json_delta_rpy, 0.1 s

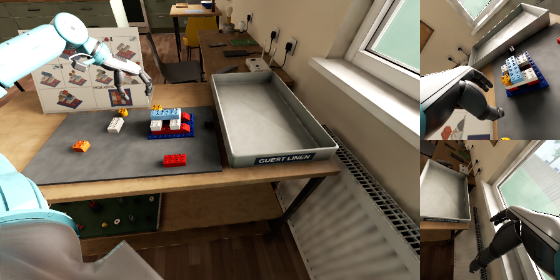R 465 -115 350, 0 0 -100, 100 0 0, 96, tips 15 -12 123, 21 106 124, 4 106 125. L 488 550 118, 1 1 -100, -88 47 -1, 55, tips 15 -12 124, 21 -81 125, 4 -82 125. Base. Camera 196 46 427, 58 40 -71, 56 -83 0

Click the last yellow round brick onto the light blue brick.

{"left": {"position": {"x": -4.8, "y": 15.9, "z": -8.8}, "rotation": {"roll": -0.2, "pitch": 0.2, "yaw": 3.8}, "grip": 0.58}}
